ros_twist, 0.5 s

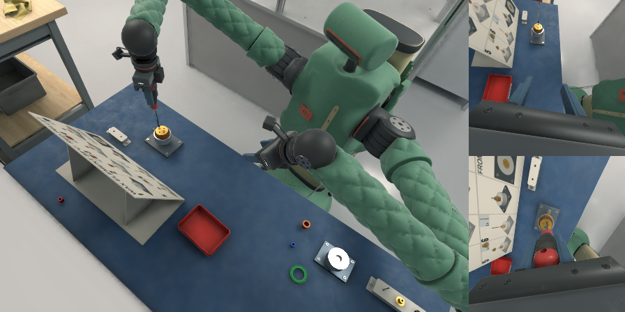R 634 -342 234, 0 0 -100, -76 -65 0, 32. L 548 30 270, 0 -67 -75, -100 0 0, 58. Base. Camera 936 282 900, -43 -36 -82, -73 68 8

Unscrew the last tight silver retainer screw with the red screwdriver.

right_twist: {linear: {x: -0.004, y: -0.001, z: 0.001}, angular: {x: 0.00, y: -0.01, z: -2.05}}
right_gripper: {position: 0.000}
left_twist: {linear: {x: 0.000, y: 0.000, z: 0.000}, angular: {x: 0.00, y: 0.00, z: 0.00}}
left_gripper: {position: 0.058}
cmd_vel: {linear: {x: 0.000, y: 0.000}, angular: {z: 0.000}}
